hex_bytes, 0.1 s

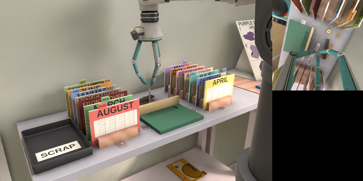R 43 265 794, 0 100 -1, -38 1 92, 17, tips 0 -14 200, 13 8 200, -13 8 200. Base. Camera 1144, -1 35 94, 100 2 0

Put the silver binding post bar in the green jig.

800800800800800800E86800800800800800800800800800800800800
